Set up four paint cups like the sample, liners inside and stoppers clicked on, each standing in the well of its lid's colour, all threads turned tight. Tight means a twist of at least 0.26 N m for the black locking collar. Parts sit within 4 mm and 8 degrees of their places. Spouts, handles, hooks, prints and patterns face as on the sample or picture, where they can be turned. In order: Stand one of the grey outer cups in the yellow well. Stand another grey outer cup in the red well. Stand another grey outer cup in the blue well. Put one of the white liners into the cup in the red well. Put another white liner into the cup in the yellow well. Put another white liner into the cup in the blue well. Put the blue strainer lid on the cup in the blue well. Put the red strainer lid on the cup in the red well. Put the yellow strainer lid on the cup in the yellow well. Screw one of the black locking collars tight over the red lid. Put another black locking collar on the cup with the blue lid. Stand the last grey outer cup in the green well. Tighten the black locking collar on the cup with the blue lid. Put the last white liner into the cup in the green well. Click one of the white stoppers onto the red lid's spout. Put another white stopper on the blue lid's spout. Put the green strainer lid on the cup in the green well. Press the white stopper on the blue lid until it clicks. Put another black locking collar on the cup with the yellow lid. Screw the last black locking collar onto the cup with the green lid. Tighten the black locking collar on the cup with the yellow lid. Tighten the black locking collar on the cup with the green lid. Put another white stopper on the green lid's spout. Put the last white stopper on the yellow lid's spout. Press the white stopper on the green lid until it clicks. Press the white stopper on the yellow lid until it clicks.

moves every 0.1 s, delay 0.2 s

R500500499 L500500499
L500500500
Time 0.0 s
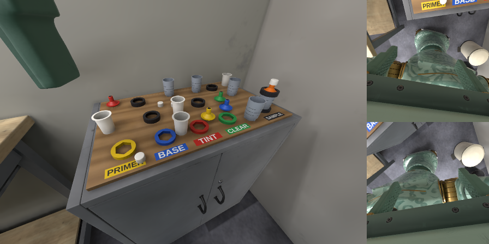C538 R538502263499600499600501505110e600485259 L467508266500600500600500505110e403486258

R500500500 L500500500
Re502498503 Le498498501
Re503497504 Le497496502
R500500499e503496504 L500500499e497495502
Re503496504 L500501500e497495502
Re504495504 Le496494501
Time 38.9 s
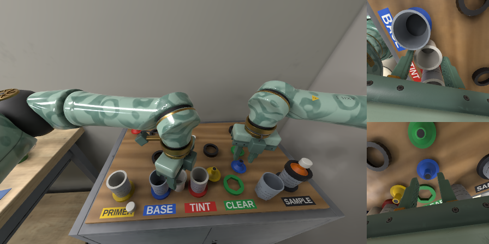C538 R550590310499600499598500479035e616534281 L496590295500600500546500589052e424535298

L500499499
hold
hold
L500497500
L500492499
L500484499500500500497
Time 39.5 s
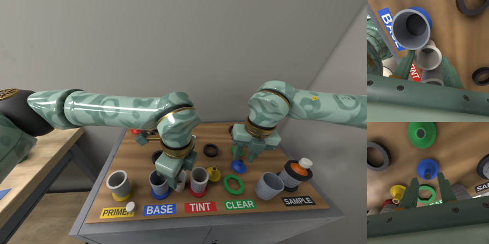C538 R550590310499600499598500479035e616534281 L496590295500600500546500589050e424534298

L500477499500500500496
L500467499500500500509
L499460499500501500497
L496464499500504500496
L490472498500506500509e493485494
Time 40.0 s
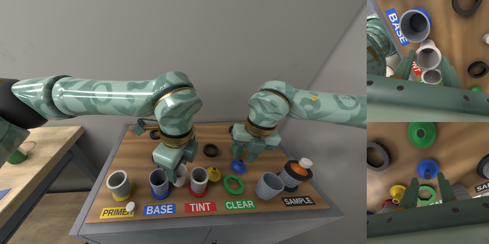C538 R550590310499600499598500479035e616534281 L496577295500600500546500589049e424525296

L480481496500509500509
L473490494500512500500
L474498494500512500500
L480504496500510501500
L490507498499507501500
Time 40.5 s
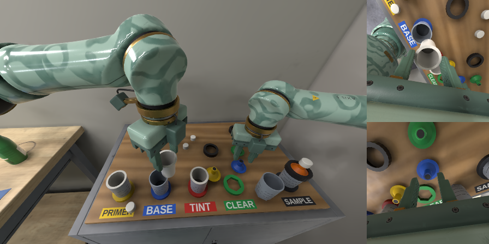C538 R550590310499600499598501479035e616534281 L486566293501600501560499580049e413520292

L497507499499504500500
L499504499
hold
L500500499
hold
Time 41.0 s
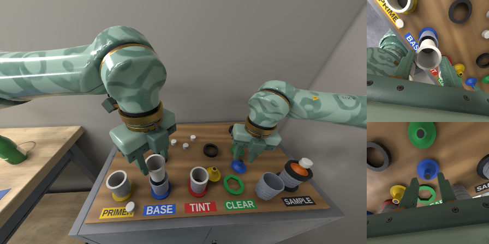C538 R550590310499600499598500479035e616534281 L482569292500600500567500574049e410521291

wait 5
R500502500 L500502500
R500506500 L500505500
R500511499 L500509500501500501500
R500515499 L500514500
R501513500 L500520500
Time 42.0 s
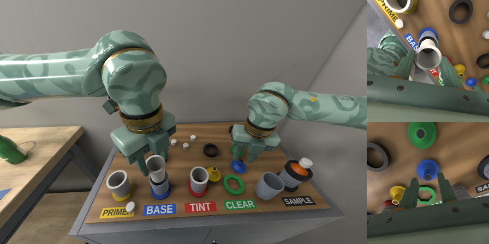C538 R550592310499600499598500479035e616536281 L482571292500600500567500574049e411522292

R500508500500500499465 L500525500
R500504499 L500523500
R500501499 L500518499
L500512499
L500507500500500500510
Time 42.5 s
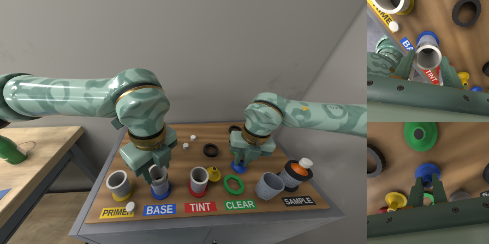C538 R550597310500600499598499479015e616538282 L482582292499600500567500574049e411529293

L500503500
hold
hold
L500499499
R500497499 L500496499
R499492499 L499493500500500500497
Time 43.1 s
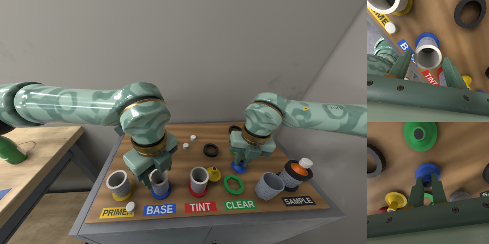C538 R550597310500600499598499479015e616538282 L482585292499600500567500574059e411530294

R497484499 L496492507
R493477498 L491492515500501500500
R484470496 L484495526500502500497
R474467493 L479499535
R465472490 L475502540501501500497
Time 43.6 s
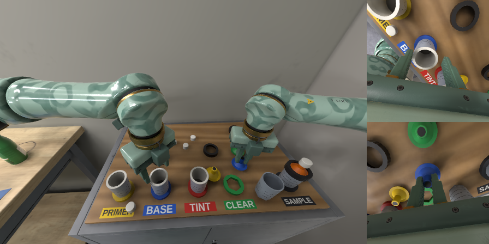C538 R547589309500600499598500479015e613533284 L479582297499600500568500573053e407528292

R459478488 L474503542501501500500
R455483487 L475504543500502500497
R453488487 L475505543
R452492487 L475505543501501500497
R452494486 L475505543501501500500
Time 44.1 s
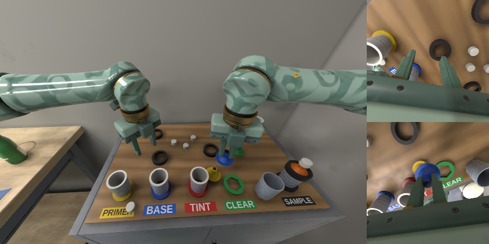C538 R526576304501600499598499479015e594525295 L466584320499600500570501571047e401528289

R452495486 L475506543501501500497
R452497487 L475507543501502500500
R452499487 L476507542501502500497
R454500487e454505506 L477507541
R461502489501499501500e461506503 L480507535501501501497
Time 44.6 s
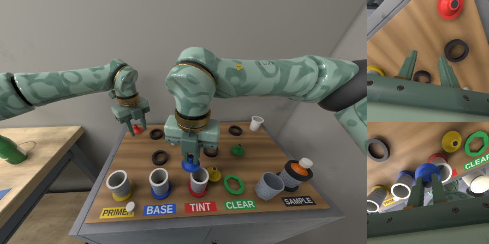C538 R500573297501600499598498479015e568523303 L452587344500600500572500569038e405529291

R470504492e471502500 L485507527
R482505495e484503500 L491505517501501500500
R491505497 L496504509
R497503499 L499502504
hold
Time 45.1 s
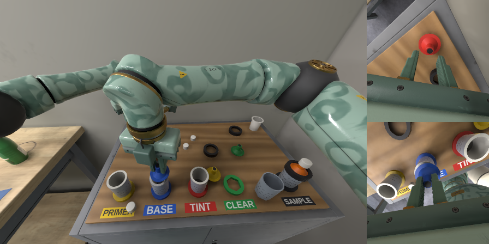C538 R483575292501600500598499480015e554525304 L443591359500600500573500568035e412532295

hold
hold
hold
hold
hold
hold
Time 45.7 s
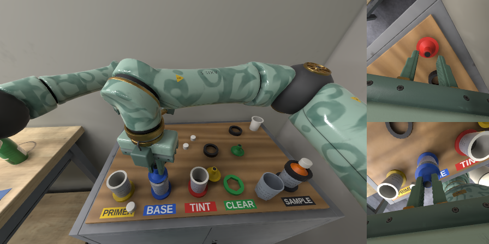C538 R483576292501600500598499480015e553525304 L443591360499600501573500568035e412533295

hold
R500502499 L500502499
R500504499499500501500 L500506499
R500505499 L500511499
R500505500 L500515500
R500506499 L500513500
R500507499 L500509499500500500465
R500509499
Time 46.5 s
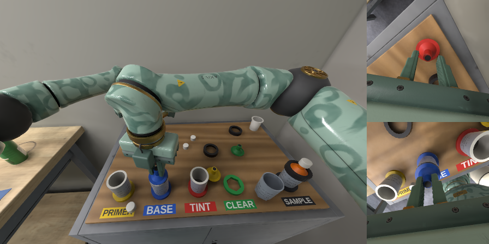C538 R483578292500600499598500480015e554527304 L443597360499600501573500568035e412536295

R500510499
R500511499
R500510499
R500506499
R500501499499500500519
R500500499
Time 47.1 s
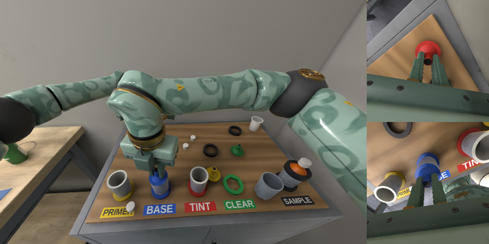C538 R482579292500600499598500480015e554528304 L443598360499600501573500568016e412537295

hold
hold
hold
R501495500
R502490501500501500500
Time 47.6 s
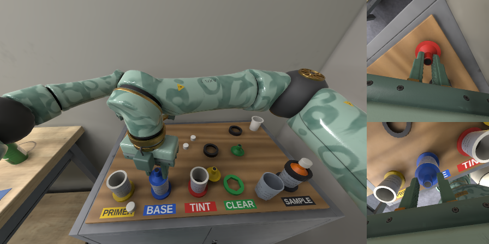C538 R482579292500600498598500480034e554528304 L443598360499600501573500568016e412536295

R505483504501502500500 L501497499500501500500
R511478509501503499540 L503493497500503500500
R522480518500505499500 L509488490500505500500
R532486525500506500500 L517485483500507500500e494493497
R539495531500506500500 L527484475500509500500e493492496
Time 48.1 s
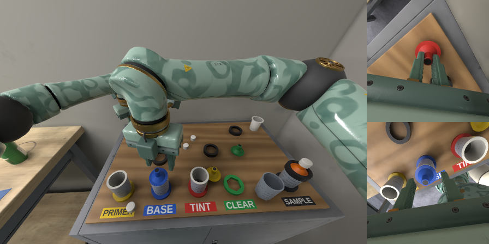C538 R488571297500600499597499475074e560522303 L445596358499600501576500565016e411535294

R542503534500506500500 L533484468499510500500e496490497
R542507534500505499500 L535485465499510500500
R541510533501505499500 L537485464499510500500
R540512533501506500500e531510494 L538486463499509500500
R541514533500506500500e530512493 L539488462499509500500
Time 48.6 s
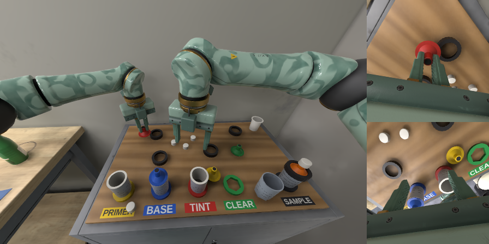C538 R510572315500600499593500464074e581523300 L462588342499600501587500550016e409530293

R541515533500505499500e525510493 L539488463500509500500
R540515533501505499500 L538488463500509500500
R539516532501505500500 L537489462499509500500
R539516533501505500500 L538490463499509499500
R539517533500506500500 L539490463499510499500
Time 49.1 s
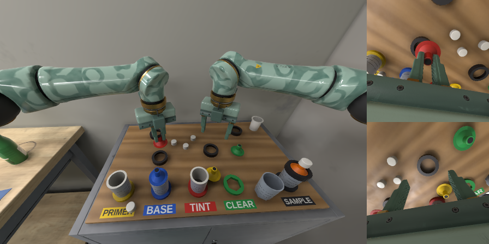C538 R533581333499600499589500455074e595529296 L483581321499600501594501534016e416525294

R539517532500506500500 L538491462499510500500
R539518532501506500500 L537492463500510500500
R538518532501506499500 L536493464500510500500
R533516528501505499500 L532496469499510499500
R526514522501505500500 L525499475499509499500e524502502
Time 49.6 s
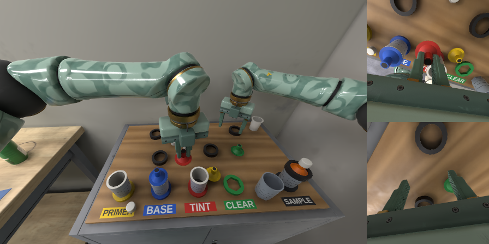C538 R554591351499600499583500445074e599534295 L503576301499600501599501516016e432521296

R516510514501504500500 L515501485500506500500e515505502
R507506507501503500500 L506502493500504500500e506503501
R502502503
L500500499
hold
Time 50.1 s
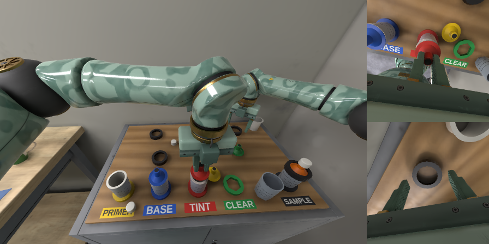C538 R563596358498600499580501440074e599537295 L511577294500600500600500505016e439522297

hold
L500502499500500499500
L500505499
L499506499
L499505499
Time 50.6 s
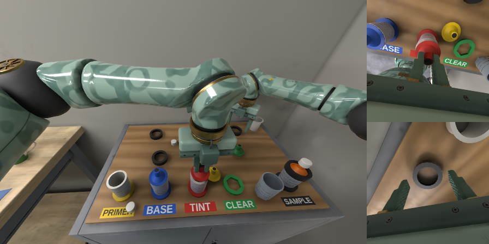C538 R563596358498600500580501440074e599537295 L511578294501600500600499505016e439523297

L500506499
L500507500
L500509500
L500510500
L501511500
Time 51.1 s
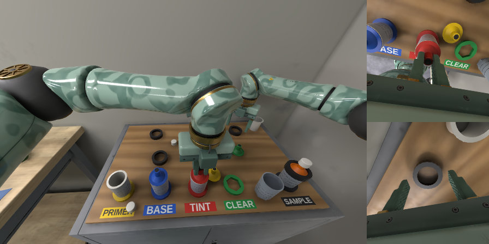C538 R563596358498600500580501440074e599537295 L511581294501600500600499505016e439525298

hold
L500506500
L500501500500500500518
hold
L500500499
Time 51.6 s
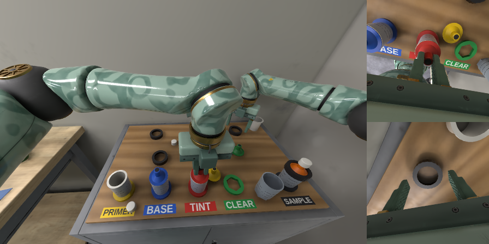C538 R563596358498600500580501440074e599537295 L511581294500600500600500505027e439524298

hold
L500498499
L500496500
L501493500500501500500
L502486501500502500500
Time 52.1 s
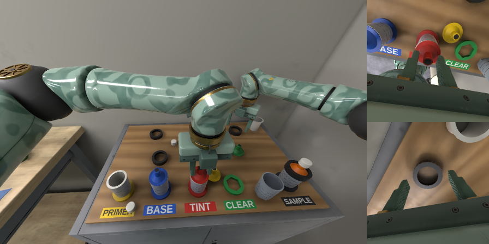C538 R563596358498600500580501440074e599537295 L511580294501600500600499505034e439524298

L504480502500502500500
L509481506500503500500
L514487510500505500500
L520499514500506500500
L523511516500507500500
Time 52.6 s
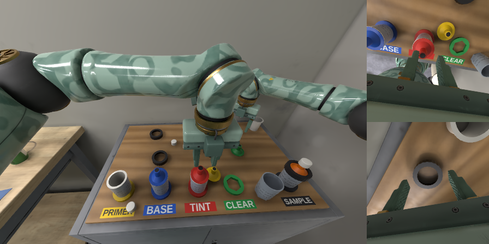C538 R563596358498600500580501440074e599537295 L515572297500600500600500499034e443518296

L521524515500507500500
L516533511501506500500
L509534506501504500500e509525505
L504529503e503521504
L502520501500501499500
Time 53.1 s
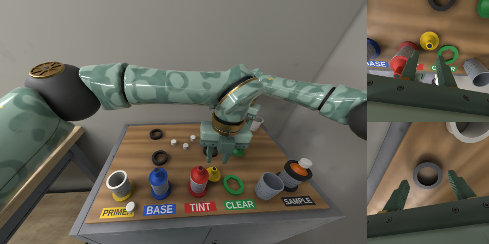C538 R563596358498600500580501440074e599537295 L524585303500600500599500488034e453526297

L500511500
L499505499
hold
hold
hold
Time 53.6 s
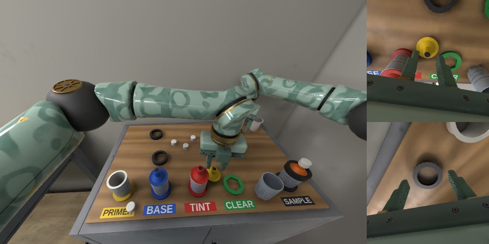C538 R563596358498600500580501440074e599537295 L525591304500600500599500487034e453530298

hold
L500502500
L500506500501500500500
L500512499
L500515499
L499513500
L499509500
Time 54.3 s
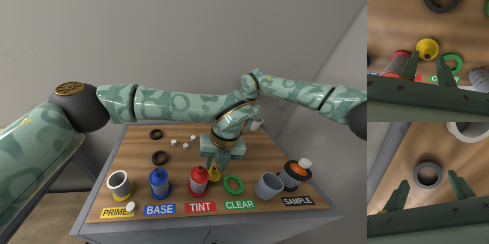C538 R563596358498600500580501440074e599537295 L525595304500600501599500487034e453533298

L500504499
hold
hold
L500499500500500500466
hold
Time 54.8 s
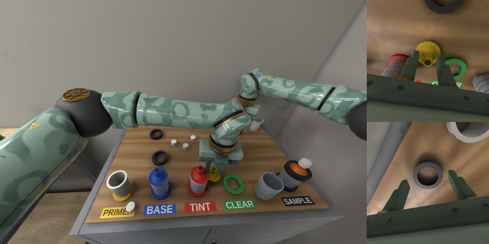C538 R563596358498600500580501440074e599537295 L525599304500600501599500487034e453535298

hold
hold
L500499499
L500496499
L500491499
L499481499
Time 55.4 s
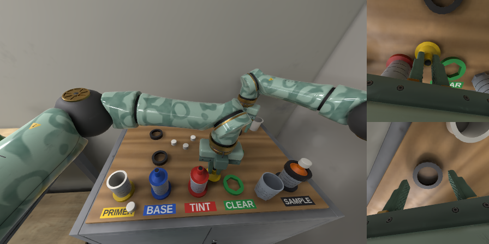C538 R563596358498600500580501440074e599537295 L525598304500600501599500487016e453534298

L499471499
L497460499500499501500
L494452499
L486451497500498500500e487474495
L477455495
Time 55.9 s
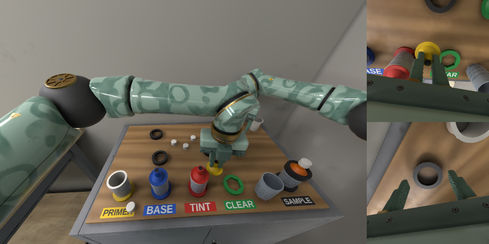C538 R563596358498600500580501440074e599537295 L524583304500600501599500488016e452522296

L466466493499498500500
L457477491499497501500
L451489490500496501500
L447498490500497501500
L446504490499497501500
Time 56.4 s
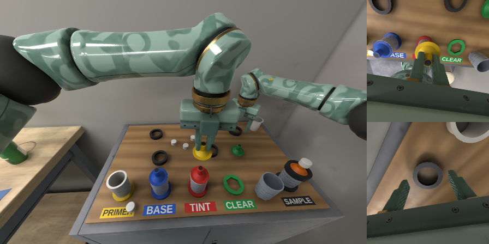C538 R563596358498600500580501440074e599537295 L507564301500600501600500493016e432513294

L447508490499497501500
L447511490499497501500
L447513490499497500500
L448515490500497500500
L450516490500497501500
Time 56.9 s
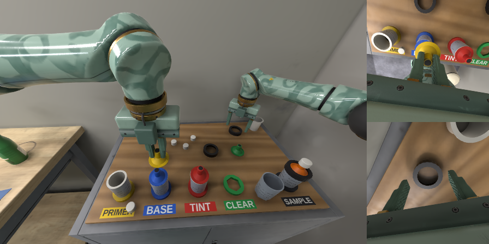C538 R563596358498600500580501440074e599537295 L478567296500600500600500498016e403517286

L457516491499497501500
L466515493499497501500
L479513495
L490509497500499501500
L496505499500499500500
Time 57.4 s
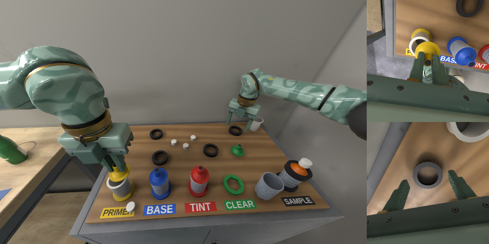C538 R563596358498600500580501440074e599537295 L455575291501600500600499503016e385523274

hold
hold
hold
R500502500 L501502499
R499505500 L501505499
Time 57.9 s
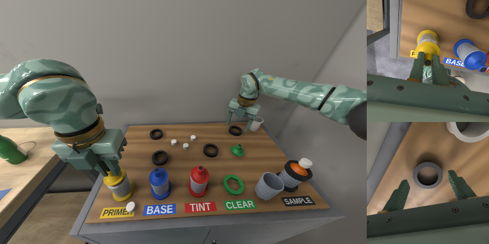C538 R563596358498600500580501440074e599537295 L454577291500600500600500504016e383524274

R499509499 L500506500
R500512499 L500505500
R500511499 L500506499
R500507500500500499460 L499507499
R500503500500500499460 L499509500
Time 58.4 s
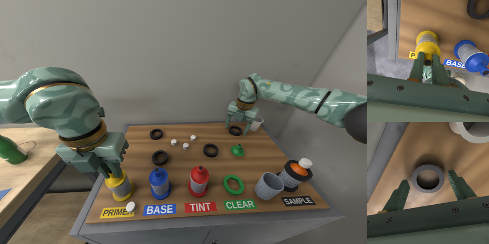C538 R563601358498600500580501440074e599540295 L454580291500600500600500504016e383526274

R500501499500500500460 L499510500
R500501500500500500490 L499511500
R499501501500500500490 L499510500
R499499500500499500490 L499506500
R498497499500497500500 L499501500500500500519
R496493496500495500500 L499500499
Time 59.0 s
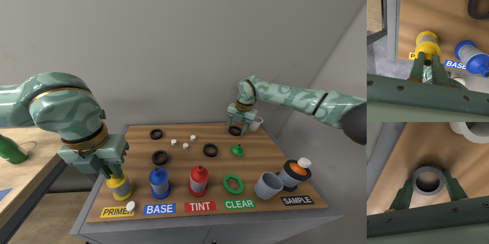C538 R563602358499600500580500440058e598540296 L453581291501600500600499504016e383527275

R492488490500492500500 L500500499
R485482479500487500500
R478478471500484500500 L500498499
R474477466500484500500 L500496500
R472477464499484500500 L500492500500499500500
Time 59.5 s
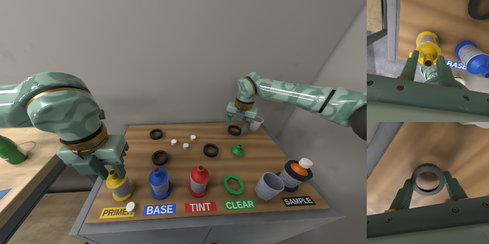C538 R557596352499600500589501454058e601535293 L454581291501600500600499504035e383526274

R472477463499484500500 L501486502500498500500
R471477462499484500500 L502481506500497500540
R471478462499485500500 L503483514500495500500
R470480462499485500500 L505489524500494500500
R470481462499485500500 L508499534500493500500
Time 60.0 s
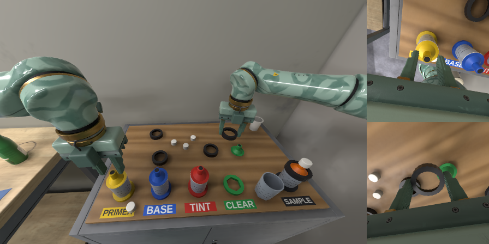C538 R542583332500600500599500483058e602528292 L454574293501600500600499508055e385523275

R470481462499484500500e488492505 L510507542501492500500
R470482461499484500500 L511513545501492501500e522508521
R469484461499484500500 L511516545501493501500
R469488461499483501500 L510519544501493500500
R470493462499483501500 L509521544501493500500
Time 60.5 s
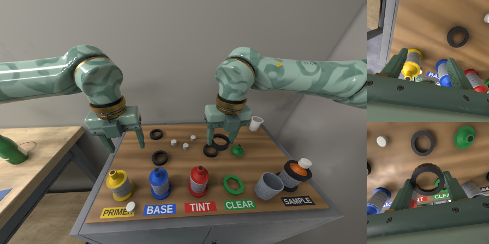C538 R526574312501600500599499513058e594522295 L459577314500600500598500522075e396525284

R474501467499484500500 L510521544501493500500
R479509474499485500500 L511521543501493500500
R487518483499488501500 L510522543501493500500
R493522491500492501500 L509522541501493500500
R498518496500496500500 L508520534501493500500
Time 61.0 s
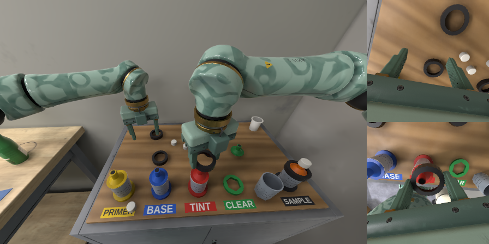C538 R512574295501600500591499542058e584522299 L464588339499600500594501535075e411531294

R499511499 L506516525501493500500
R499505499 L504511515501495500500
L502506507501497500500
L500503502
hold
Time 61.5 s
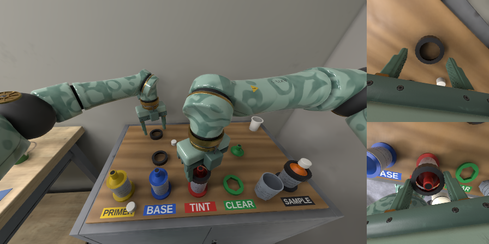C538 R511581293501600500589500546058e582526300 L468597353499600500589501546075e422537298

hold
hold
R501501500500500501500
R501503500
R501503499
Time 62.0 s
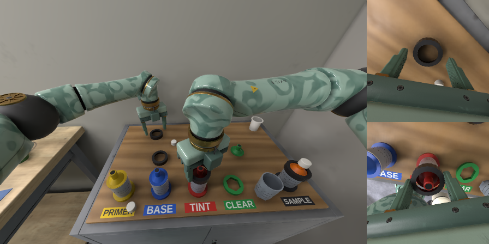C538 R511582294500600500589500546058e583526300 L468598353499600500589501546075e422537298

R501503499
hold
R500501500
hold
R500500499
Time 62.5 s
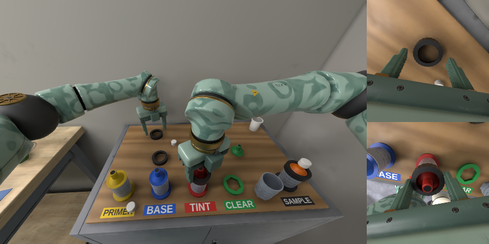C538 R511583294500600500589501546058e583527300 L468598353499600500589501546075e422537298

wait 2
R500502499
R499504498
R500506498
R502507500
hold
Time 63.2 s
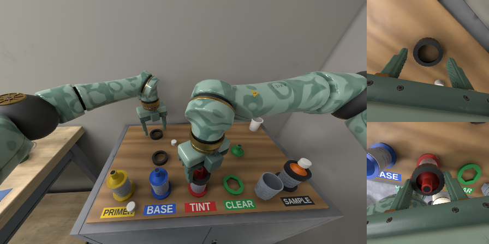C538 R511583293499600500589501546058e584527301 L468598353499600500589501546075e422537298

R502507500
hold
hold
R502503500
R502499500
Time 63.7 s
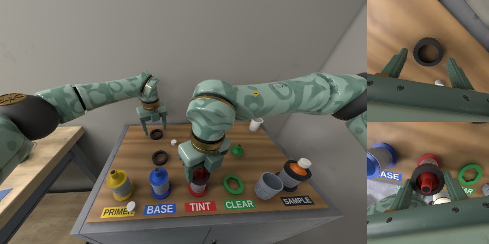C538 R511583294498600499589502546058e584528301 L468598353499600500589501546075e422537298

R501496499
R500494499
hold
hold
hold
